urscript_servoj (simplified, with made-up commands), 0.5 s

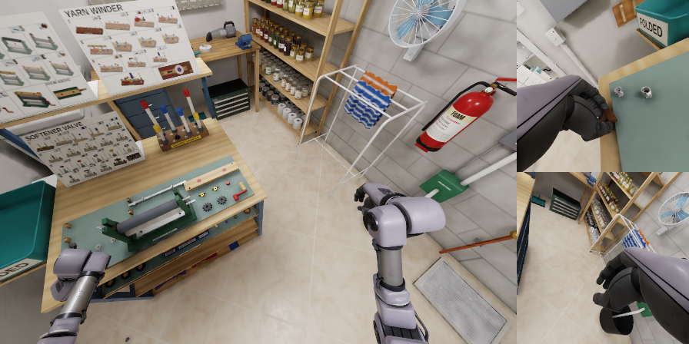R joints 13 21 126 13 -98 17, 490 -356 291, 5 -2 -100, 99 -14 5, 16, tips 15 31 124, 22 63 125, 5 62 125, -11 40 66, -27 38 59. L joints -3 42 65 10 -85 127, 264 713 28, 6 8 -99, 70 -71 -2, 18, tips 15 -30 124, 22 -66 125, 5 -61 125, -11 -40 66, -27 -38 59. Torso joints 649. Base. Head 0 55. Camera 232 0 852, 57 0 -82, 0 -100 0
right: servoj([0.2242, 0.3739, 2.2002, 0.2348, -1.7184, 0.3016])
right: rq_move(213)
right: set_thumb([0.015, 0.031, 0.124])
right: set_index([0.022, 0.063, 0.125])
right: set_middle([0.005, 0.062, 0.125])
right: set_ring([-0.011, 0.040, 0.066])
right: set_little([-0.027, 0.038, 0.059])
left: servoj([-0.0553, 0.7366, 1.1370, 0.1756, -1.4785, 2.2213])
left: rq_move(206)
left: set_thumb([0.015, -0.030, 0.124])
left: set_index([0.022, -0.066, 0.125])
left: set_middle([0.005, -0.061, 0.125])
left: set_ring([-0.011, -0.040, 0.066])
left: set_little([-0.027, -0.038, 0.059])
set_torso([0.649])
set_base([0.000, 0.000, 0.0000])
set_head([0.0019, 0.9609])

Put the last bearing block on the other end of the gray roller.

right: servoj([0.2249, 0.3758, 2.1997, 0.2362, -1.7182, 0.3022])
right: set_thumb([0.015, 0.031, 0.125])
right: set_index([0.021, 0.062, 0.125])
right: set_middle([0.005, 0.062, 0.126])
left: servoj([-0.0900, 0.7538, 1.2101, 0.1428, -1.4933, 2.1251])
left: rq_move(248)
left: set_thumb([0.016, -0.041, 0.121])
left: set_index([0.022, -0.061, 0.124])
left: set_middle([0.005, -0.058, 0.123])
left: set_ring([-0.011, -0.040, 0.060])
left: set_little([-0.027, -0.038, 0.055])
